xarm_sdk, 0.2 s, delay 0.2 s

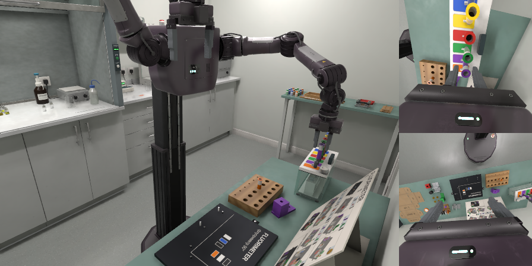R 392 -267 587, 0 0 -100, 0 100 0, 110. L 590 259 225, 1 1 -100, 98 17 1, 33. Base. Camera 904 -712 639, -68 63 -38, 68 74 2
right.set_servo_cartesian([391.9, -266.5, 586.6, 179.9, -0.1, -180.0])
right.set_gripper_position(850)
left.set_servo_cartesian([590.5, 259.0, 224.7, 179.6, -0.4, 100.0])
left.set_gripper_position(253)
base.move(0.0, 0.0, 0.0)

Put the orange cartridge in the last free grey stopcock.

right.set_servo_cartesian([391.8, -266.7, 586.5, 179.9, 0.0, -180.0])
left.set_servo_cartesian([585.4, 251.8, 268.6, 179.6, -0.5, 100.0])
base.move(0.1, 0.0, 0.0)
